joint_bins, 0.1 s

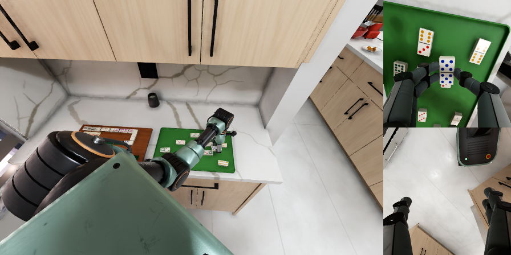R joints -34 7 140 0 -106 -83, 228 -272 118, 0 -10 -100, 5 99 -10, 126, tips 0 -75 146, 12 74 147, -12 74 147. L joints 26 1 70 1 -95 42, 555 244 63, 0 0 -100, -74 -67 0, 23, tips 0 19 146, 12 -21 146, -12 -20 147. Torso joints 945. Base. Head 40 50. Camera 112 49 783, 49 42 -76, 64 -77 0

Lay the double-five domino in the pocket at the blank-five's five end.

128 128 128 128 128 128 255 128 128 128 128 128 128 128 128 128 121 137 137 137 126 122 16 128 128 128 128 128 128 128 128 128 128 128 128 128 128 128
